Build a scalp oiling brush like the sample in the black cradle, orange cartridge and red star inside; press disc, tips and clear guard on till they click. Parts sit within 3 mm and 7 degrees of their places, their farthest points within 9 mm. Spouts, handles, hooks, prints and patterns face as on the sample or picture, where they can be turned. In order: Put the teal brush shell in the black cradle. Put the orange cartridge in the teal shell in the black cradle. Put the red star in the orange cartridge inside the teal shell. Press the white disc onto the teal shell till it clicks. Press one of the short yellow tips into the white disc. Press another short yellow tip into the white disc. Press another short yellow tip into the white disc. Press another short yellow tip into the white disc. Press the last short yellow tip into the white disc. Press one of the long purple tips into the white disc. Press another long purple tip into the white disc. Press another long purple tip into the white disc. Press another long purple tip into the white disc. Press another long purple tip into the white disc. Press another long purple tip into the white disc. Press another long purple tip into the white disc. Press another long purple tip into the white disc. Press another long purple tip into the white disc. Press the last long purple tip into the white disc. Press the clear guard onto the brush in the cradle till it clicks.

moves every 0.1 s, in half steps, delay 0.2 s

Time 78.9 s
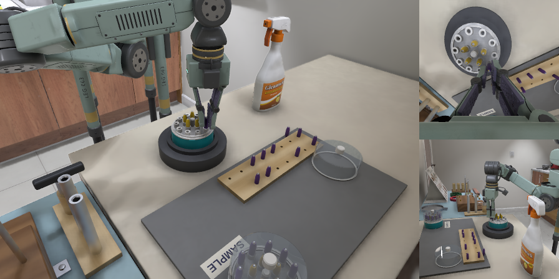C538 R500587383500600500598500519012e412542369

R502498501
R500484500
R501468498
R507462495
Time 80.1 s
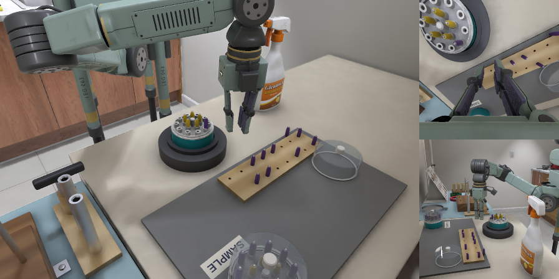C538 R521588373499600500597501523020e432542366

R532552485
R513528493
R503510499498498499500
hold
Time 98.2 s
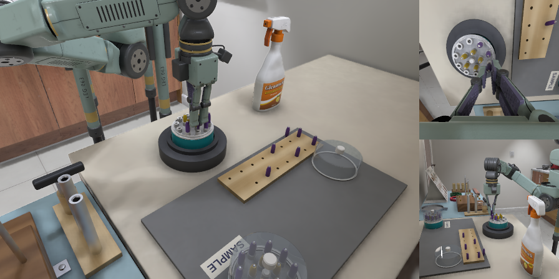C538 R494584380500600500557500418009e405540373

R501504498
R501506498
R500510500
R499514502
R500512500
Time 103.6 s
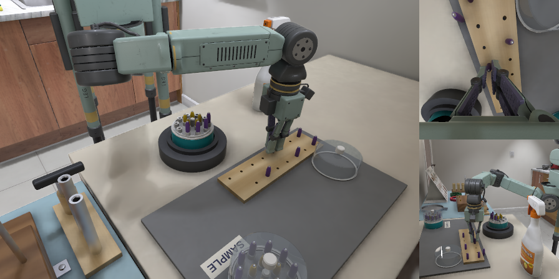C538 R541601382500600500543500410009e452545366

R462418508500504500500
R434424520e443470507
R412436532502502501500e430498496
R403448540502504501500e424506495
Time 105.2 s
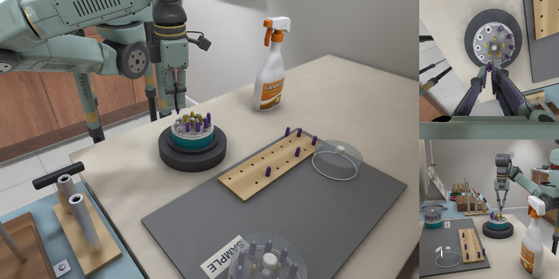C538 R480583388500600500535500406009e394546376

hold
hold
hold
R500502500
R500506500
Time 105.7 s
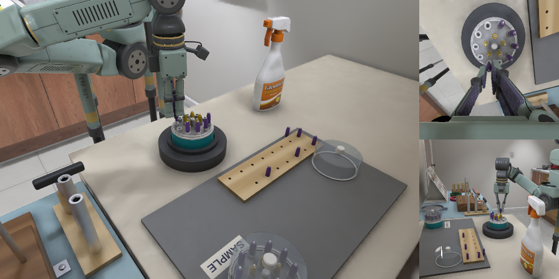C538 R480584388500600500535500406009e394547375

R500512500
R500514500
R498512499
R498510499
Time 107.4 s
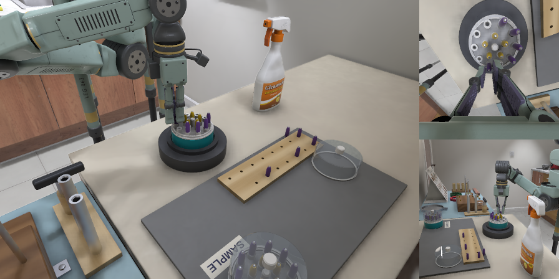C538 R480587388500600500534500406014e393548375

R523448489500510500500
R545458478500516500506
R567472465500520500500
R583486457500522500500
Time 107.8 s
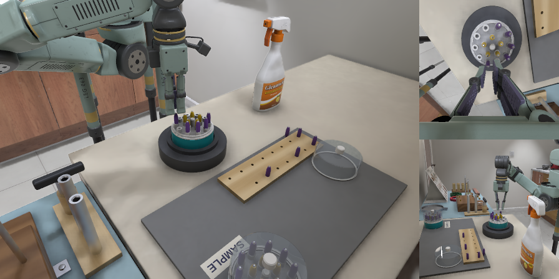C538 R484578386500600500528500404014e398542375

R591500454500522500500
R591514454498524499500
R592530452498524499500
R592542452498524499500
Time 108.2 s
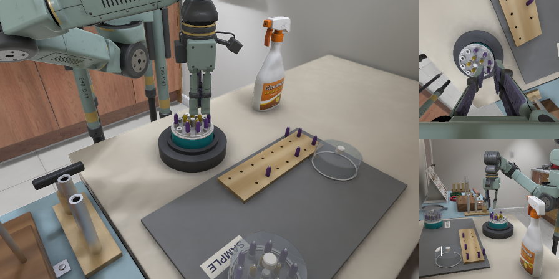C538 R502577377499600501512501401020e415536371

R594552452499522497500e587540466
R593558453499522497500e587554466
R587564457498522499500
R579564459498524499500
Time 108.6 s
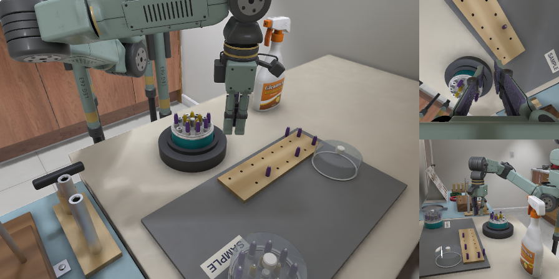C538 R521587368500600501496501400020e433541366

R557556471496520498500
R533546483498514499500
R515528492
R504510497499502497500
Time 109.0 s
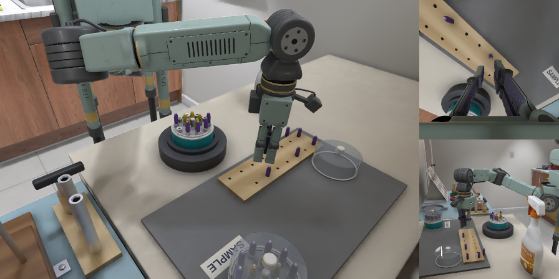C538 R534598362499600500482500402020e445546364

hold
hold
R500512500
R498522499
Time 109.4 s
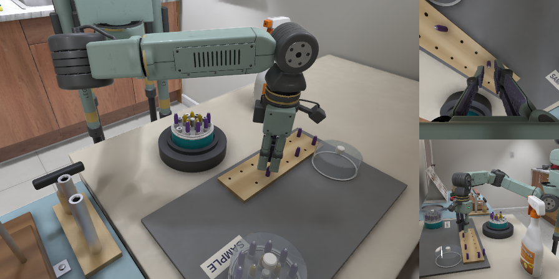C538 R534599361500600500481500402020e444547364

R497526501
R497520501
hold
hold
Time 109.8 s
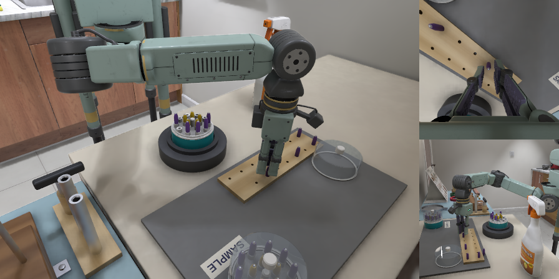C538 R534603361500600500481500402020e444549363

hold
R502500501500500500480
hold
hold
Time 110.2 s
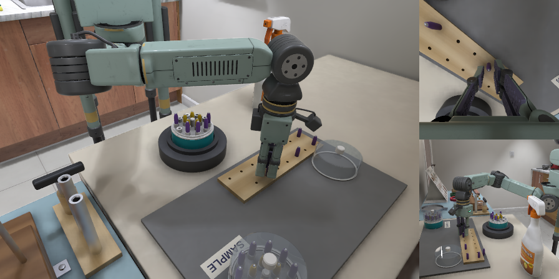C538 R534604361500600500481500402016e444549363

hold
hold
hold
hold
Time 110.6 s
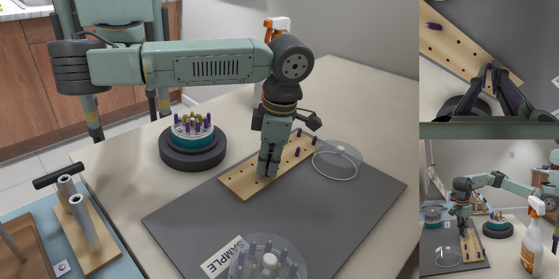C538 R534604361500600500481500402009e444549363

hold
R500492500
R500478500
R495458502500502500500
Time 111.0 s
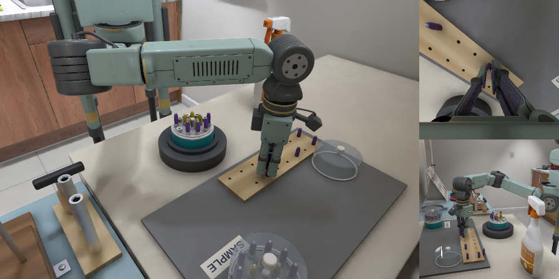C538 R534603361500600500481500402009e444549363

R487440504500506500500
R466432514500512500500
R442426526500516500500
R418430537500520500500
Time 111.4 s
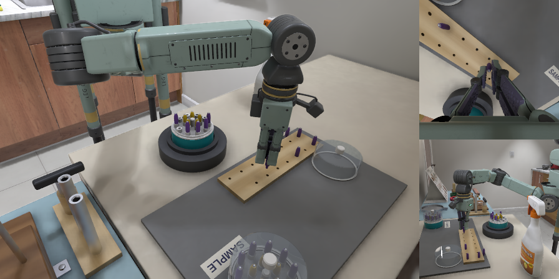C538 R531593363501600500477500403009e441543365

R409436541502522501500
R406444544501522503500
R404446543501522503500
R402452542502520501500
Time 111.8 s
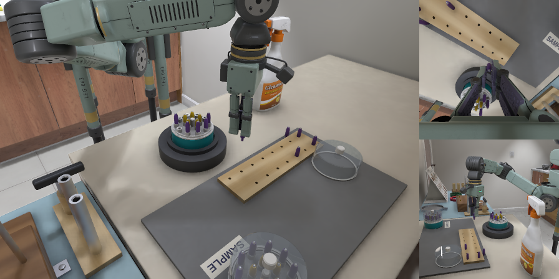C538 R513579370501600499463499407009e424535370

R401464544504520502500
R406484544504522502500
R412506540502522501500
R427526533502518501500
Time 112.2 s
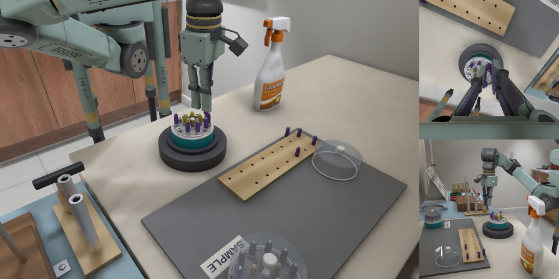C538 R493572379501600499449500414009e405531378

R454544519502514501500
R477552511502510501500
R492548503
R497534501
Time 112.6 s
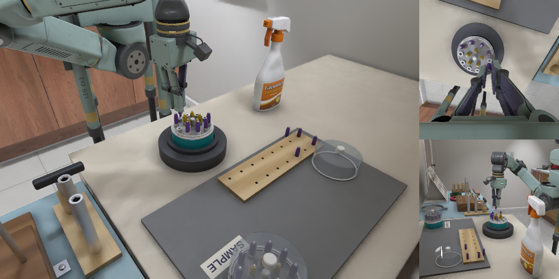C538 R482579384501600500440500420009e393535382

R500516500
hold
hold
hold
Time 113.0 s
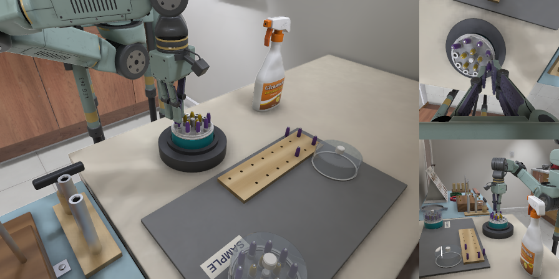C538 R482584384501600500440500420009e393536381

R500502500
R500506500
R500512500
R502514501
R500512500
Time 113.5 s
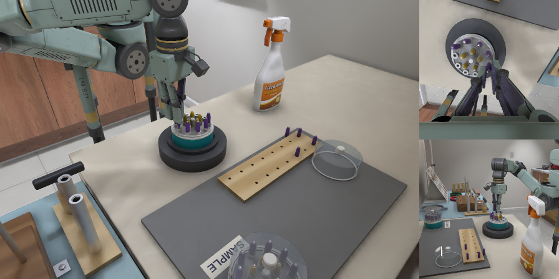C538 R482585384501600500440500420009e392537381

R497510501
R498516499502500501500
R500520500
R500518500
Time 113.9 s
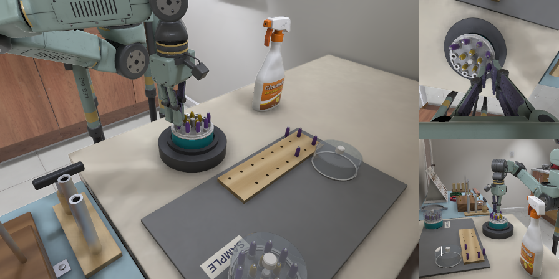C538 R482587384501600500440500420009e392537381

hold
hold
R500504500
R500500500499500502510
R500500500499500502504
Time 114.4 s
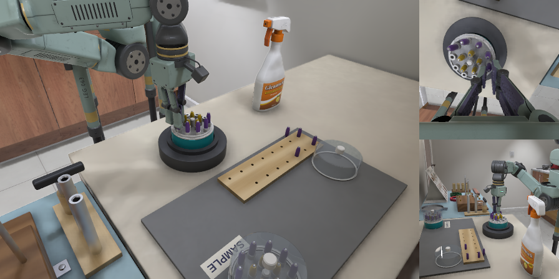C538 R482587384501600500440500420009e392538381

hold
hold
R500496500
R502476501
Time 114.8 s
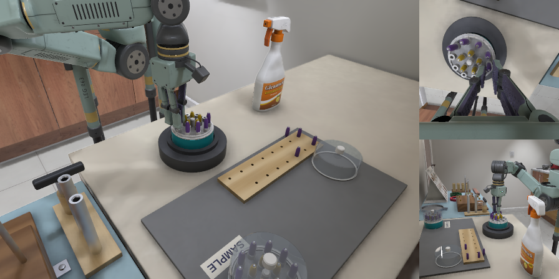C538 R482587384500600499440500420013e393537381

R506454501500504500500e510490498
R526446506500510500500e535496480
R552450513500518500507e560492470
R579468520500524500500e588492460
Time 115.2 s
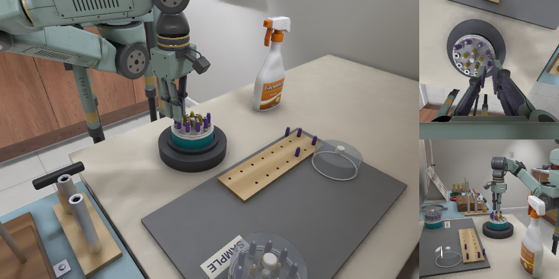C538 R484580384500600499437500422013e396536380

R596486524500526500500e602486462
R604504524500526500500e611496462
R608518526500526500500e618514462
R608530526501526498500e618524466
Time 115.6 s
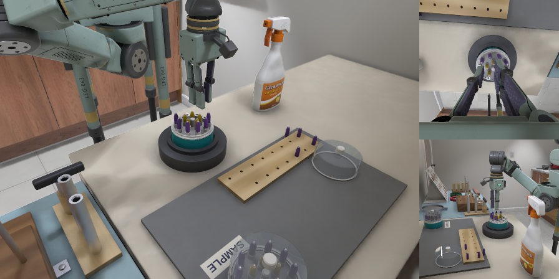C538 R502576389500600500425499434020e416534372

R608538526501526498500e608512481
R606544525499524497500e607518487
R606548525498524499500e612530492
R606548525499526497500e607526501
